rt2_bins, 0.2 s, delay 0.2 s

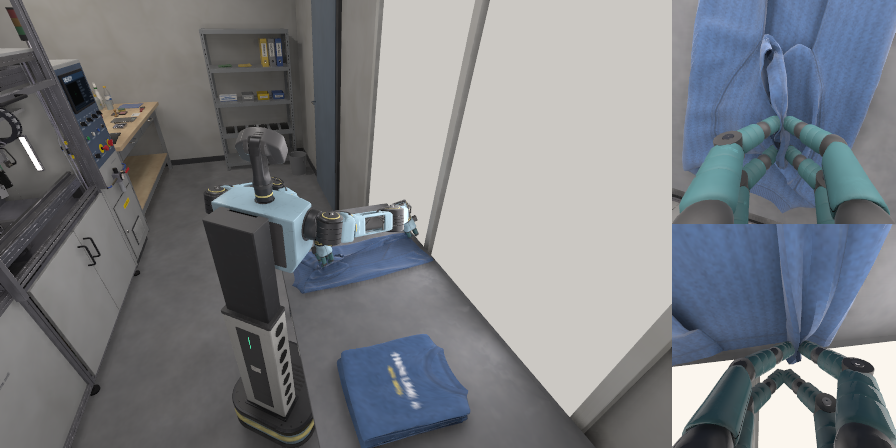R 652 -457 866, 36 -30 -88, 79 61 12, 2, tips 18 4 129, 19 22 130, -19 4 132, -19 -5 132. L 257 -134 889, 19 -5 -98, -58 -81 -7, 0, tips 18 6 132, 19 -9 131, -19 -10 132, -19 6 132. Base. Camera -709 -578 1810, 77 31 -56, 38 -92 1

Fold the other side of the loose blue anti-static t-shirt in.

0 128 127 125 130 126 128 255 128 128 128 128 128 128 128 128 128 128 128 128 126 127 120 129 127 130 255 128 128 128 128 128 128 128 128 128 128 128 128 128 128 128
